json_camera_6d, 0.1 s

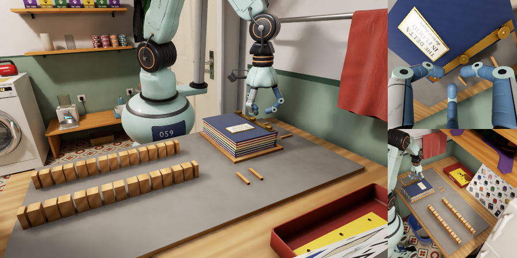R 210 -51 731, 5 92 40, 69 -32 65, 31, tips 0 -23 132, 20 12 133, -20 12 133. Base. Camera 363, -4 -92 -40
{"arm": {"position": [0.210, -0.051, 0.731], "rotation": [-0.719, -0.245, 0.650, 0.693, -0.320, 0.646], "gripper": 0.031, "thumb": [0.000, -0.023, 0.132], "index": [0.020, 0.012, 0.133], "middle": [-0.020, 0.012, 0.133]}, "base": [0.000, 0.000, 0.000]}

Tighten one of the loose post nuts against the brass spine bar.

{"arm": {"position": [0.207, -0.054, 0.738], "rotation": [-0.957, -0.075, 0.280, 0.286, -0.399, 0.871], "gripper": 0.031, "thumb": [0.000, -0.024, 0.132], "index": [0.020, 0.012, 0.133], "middle": [-0.020, 0.012, 0.133]}, "base": [0.000, 0.000, 0.000]}
